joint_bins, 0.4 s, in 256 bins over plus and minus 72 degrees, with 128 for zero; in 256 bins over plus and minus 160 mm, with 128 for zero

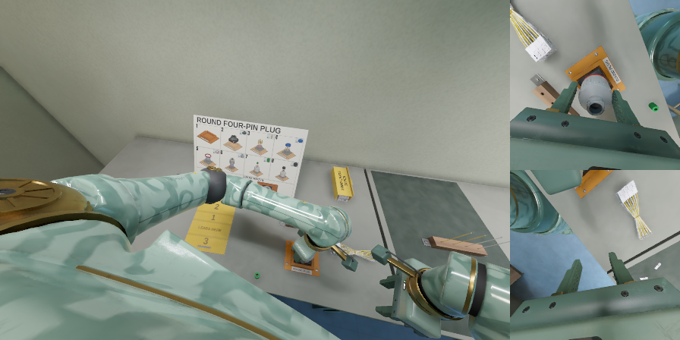R joints 14 39 -31 139 154 160 81, 280 -217 130, 0 1 -100, 100 -9 0, 50. L joints 52 8 -85 99 87 -116 7, 315 -35 56, 0 0 -100, -87 49 0, 62. Torso joints 389. Base. Head 28 50. Camera 116 36 621, 56 30 -77, 47 -88 0

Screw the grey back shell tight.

128 128 128 128 128 128 128 116 126 128 130 128 127 126 213 145 129 128 128 128 128 128
